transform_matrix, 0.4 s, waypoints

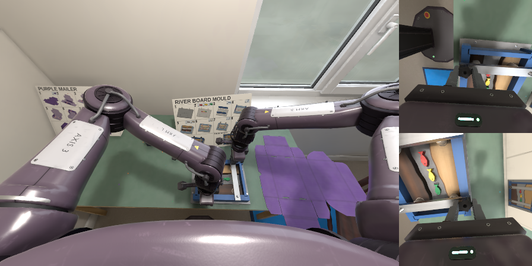R 437 -170 80, 0 0 -100, 100 -6 0, 31. L 270 -27 81, 0 0 -100, 100 -3 0, 31. Base. Head 0 52. Camera 130 -1 693, 61 0 -79, 0 -100 0
right matrix: 0.065 0.998 0.000 0.437 0.998 -0.065 -0.005 -0.170 -0.005 0.000 -1.000 0.080; gripper: 0.031
left matrix: 0.032 0.999 -0.001 0.270 0.999 -0.032 -0.001 -0.027 -0.001 -0.001 -1.000 0.081; gripper: 0.031
base: 0.000 0.000 0.000
head: 0.001 0.909

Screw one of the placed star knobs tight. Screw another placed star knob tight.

right matrix: 0.820 0.573 0.004 0.436 0.573 -0.820 -0.004 -0.171 0.001 0.005 -1.000 0.080; gripper: 0.018
left matrix: 0.782 0.624 -0.003 0.270 0.624 -0.782 0.001 -0.028 -0.002 -0.002 -1.000 0.081; gripper: 0.018
